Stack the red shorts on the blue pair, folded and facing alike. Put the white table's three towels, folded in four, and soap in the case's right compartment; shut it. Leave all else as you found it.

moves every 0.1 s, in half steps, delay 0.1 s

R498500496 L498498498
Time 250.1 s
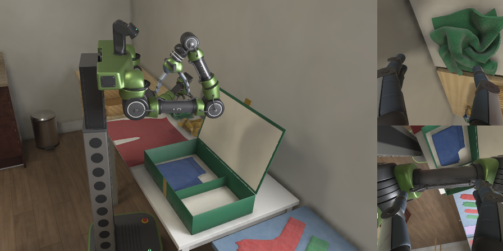C528 R488643610499600500597501524126t500425646i512574647m488574647e537666621 L502762847525588541407533484126t500575645i512426647m488426647e456729759

E509501
E532505
E565511
E599516
E625520
E639522
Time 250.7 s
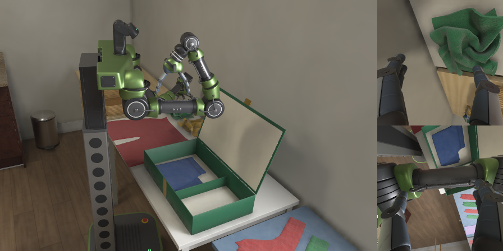C528 R488643610499600500597501524126t500425646i512574647m488574647e537666621 L502762847525588541407533484126t500575645i512426647m488426647e456729759

E638522
E621520
E592515
E555509
hold
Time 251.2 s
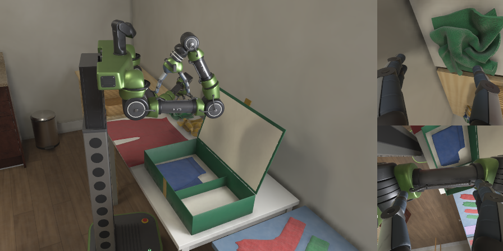C528 R488643610499600500597501524126t500425646i512574647m488574647e537666621 L502762847525588541407533484126t500575645i512426647m488426647e456729759

hold
hold
hold
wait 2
R498498497 L498494497
R498488497e500492500 L498486497e503488501
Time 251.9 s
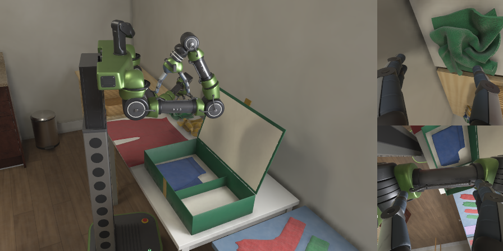C528 R488643610499600500597501524126t500425646i512574647m488574647e537666621 L502762847525588541407533484126t500575645i512426647m488426647e456729759

R498472497e500476500 L499470498e503472501
R498454497e500458500 L499452498e503456501
R498440497e500442500 L499436498e504446502
R498438497e500442500 L498434497e504444502
R498442497e500446500 L498440497e503444501
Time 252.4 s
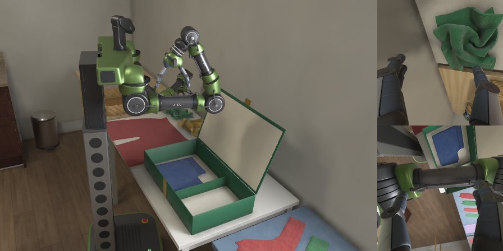C528 R488635610499600500597501524126t500425646i512574647m488574647e537660621 L502754847525588541407533484126t500575645i512426647m488426647e456724759

R498446497e500450500 L499444498e503444501
R498448497e500450500 L499444498e503444501
R498450497e500454500 L499448498e503446501
R498462497e498466501 L498458497e501448497
hold
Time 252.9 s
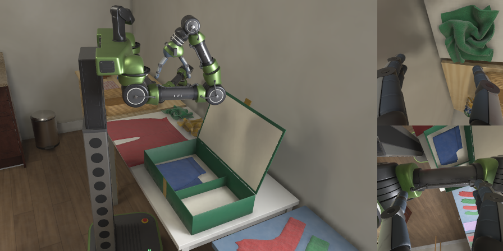C528 R488624610499600500597501524126t500425646i512574647m488574647e537648621 L502743847524588541407533484126t500575645i512426647m488426647e456713759

hold
R498498497
hold
hold
L499496498
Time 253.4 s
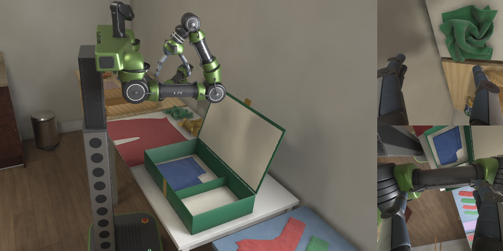C528 R488622611499600500597501524126t500425646i512574647m488574647e536645621 L502741847525588541407533484126t500575645i512426647m488426647e456709759

Lt500498500i500502500m500502500
L498496489501506502500t500490500i500510500m500510500
L497496478501512504500t500488500i500512500m500512500
L498498468501520504500t500489500i500511500m500511500
L499496462502522506500t500489500i500511500m500511500
L499496462502524506500t500489500i500511500m500511500
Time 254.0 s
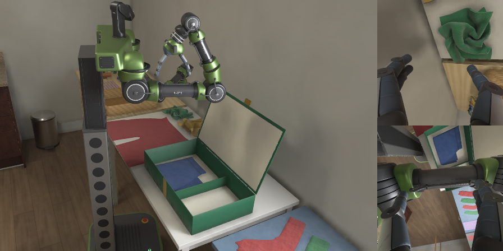C528 R488622611499600500597501524126t500425646i512574647m488574647e536645621 L502741844526588540406532491107t500562646i512439647m488439647e455710757

L498496461502524506500t500489500i500511500m500511500
L498498461500526507500t500489500i500511500m500511500
L497498459500528507500t500489500i500511500m500511500
L497498459501528509500t500489500i500511500m500511500
L497496456501528509500t500489500i500511500m500511500
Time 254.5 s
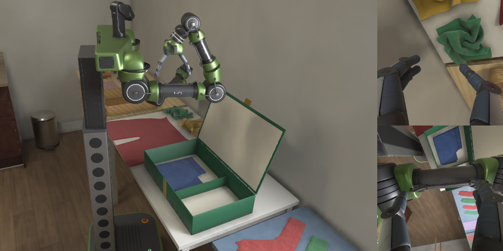C528 R488622610499600500597501524126t500425646i512574647m488574647e536645622 L502741836528589535404527509074t500546646i512455647m488455647e453715751

L498496453501530509500t500488500i500512500m500512500
L498496451501532509500t500498500i500501500m500501500
L497498449501532509500t500489498i500508499m500508499
L497498449501534509500t500495500i500505500m500505500
L498498446501536509500t500489498i500509499m500509499
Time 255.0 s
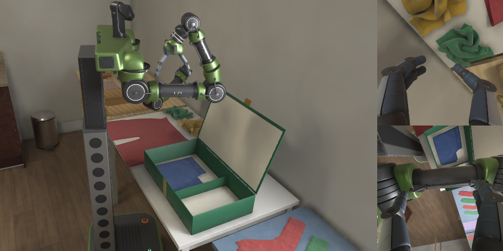C528 R488622610499600500597501524126t500425646i512574647m488574647e536645622 L502741826529591529407520530050t500533645i512466647m488466647e450719745

L497496445501536509500t500500501i500501500m500501500
L497498442502538511500i500501500m500501500
L497498442501538512500i500499500m500499500
L498498439501540512500t500502500
L498498439501540512500
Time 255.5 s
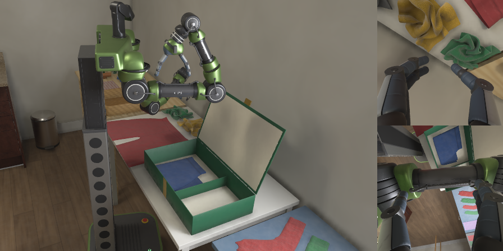C528 R488622610499600500597501524126t500425646i512574647m488574647e536645622 L502741815529593522417513554043t500531646i512470646m488470646e447724737

L498496436502542511500
L498498436501542512500
L498498436501542512500
L498498436501544512500
L498498436502544513500
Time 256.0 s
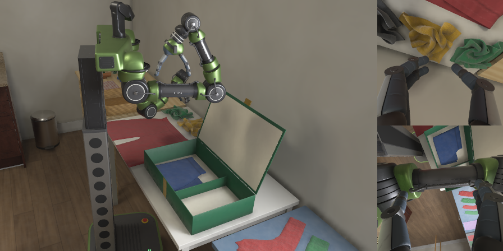C528 R488622610499600500597501524126t500425646i512574647m488574647e536645622 L502741802527595514436507576044t500531646i512470646m488470646e442727729

L498498436503544512500
L498498436501542512500
L498498436501542512500
L497496437501542512500
L498498439501540512500
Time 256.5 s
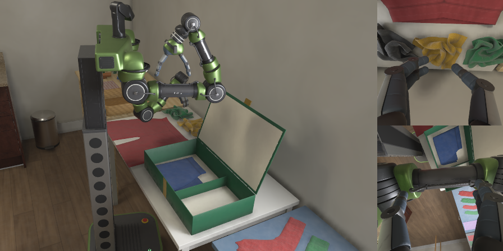C528 R488622610499600500597501524126t500425646i512574647m488574647e536645622 L502741789522597508462501593044t500531646i512470646m488470646e438730723

L498498439502540511500
L499498441501538509500
L498498443501538509500
L498498446499536510500
L499498448499536510500
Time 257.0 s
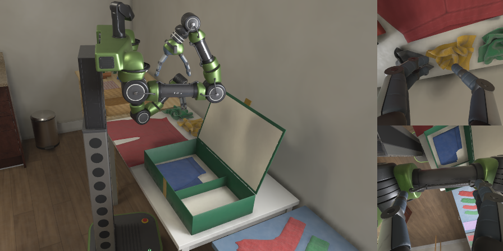C528 R488622610499600500597501524126t500425646i512574647m488574647e536645622 L501741777516599504489498599044t500531646i512470646m488470646e433731717

L497498449499534510500
L498498451501532509500
L498498453501532509500
L499498455500530507500
L498500458500528507500
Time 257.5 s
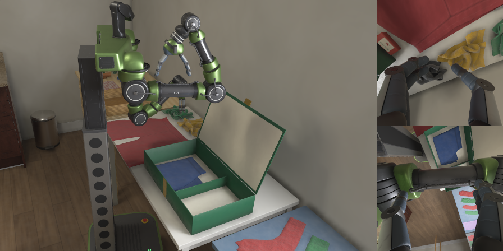C528 R488622610499600500597501524126t500425646i512574647m488574647e536645622 L501740767510600501511498599044t500531646i512470646m488470646e430732714

L498498458500528507500
L499498460500526507500
L498498461500526507500
L499500462500524507500
L497498463502524506500
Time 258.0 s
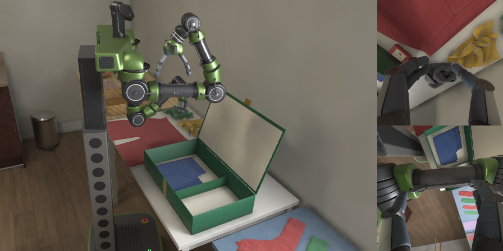C528 R488622610499600500597501524126t500425646i512574647m488574647e536645622 L501740759504600500531499595044t500531646i512470646m488470646e428732712

L498498465502524506500
L498498472501518504500
hold
hold
hold
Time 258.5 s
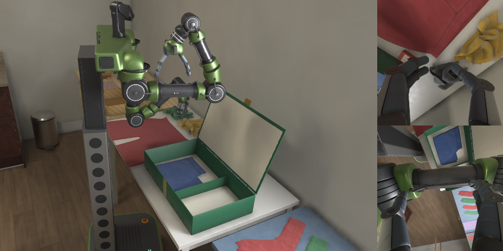C528 R488622610499600500597501524126t500425646i512574647m488574647e536645622 L501740752500600501545499589044t500531646i512470646m488470646e426732710

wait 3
L496498498
hold
hold
L497498499
hold
hold
B500500501
B499503507
